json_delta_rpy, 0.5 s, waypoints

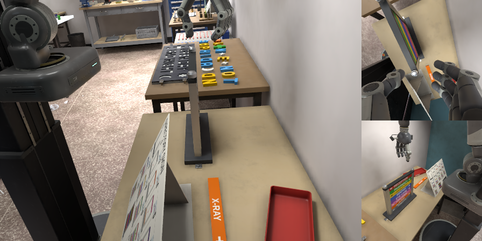R 522 153 445, 0 0 -100, 96 -28 0, 69, tips 0 -54 176, 30 38 178, 0 38 178, -30 38 178. Base. Camera 610 -715 623, -19 86 -48, 98 17 -9

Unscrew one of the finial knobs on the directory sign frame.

{"arm": {"position": {"x": -11.8, "y": -12.0, "z": -13.2}, "rotation": {"roll": -0.1, "pitch": 0.1, "yaw": -37.9}, "grip": 0.32, "thumb": {"thumb_x": 0.0, "thumb_y": 10.5, "thumb_z": 0.1}, "index": {"index_x": 0.0, "index_y": -5.0, "index_z": 0.0}, "middle": {"middle_x": 0.0, "middle_y": -5.0, "middle_z": 0.0}, "ring": {"ring_x": 0.0, "ring_y": -5.0, "ring_z": 0.0}}}
